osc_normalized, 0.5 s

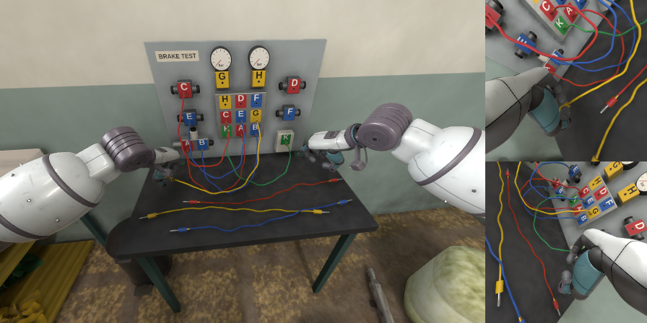R 764 -289 140, 28 -21 -94, 72 69 6, 10, tips 24 37 133, 26 80 136, 8 54 93. L 768 235 83, 10 19 -98, -95 30 -4, 0, tips 25 -44 133, 27 -71 135, 9 -56 78. Base. Head -2 38. Camera 255 -4 557, 79 -3 -62, -4 -100 0

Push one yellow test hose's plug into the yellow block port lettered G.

[-0.195, -0.450, -0.338, 0.056, 0.025, -0.558, 0.83, 0.000, 0.000, 0.000, 0.000, 0.000, 0.000, 0.000, 0.000, 0.000, 0.213, -0.053, -0.313, -0.056, 0.000, 0.149, 1.00, 0.000, 0.000, 0.000, 0.000, 0.000, 0.000, 0.000, 0.000, 0.000, 0.000, 0.000, 0.000, 0.000, 0.000]
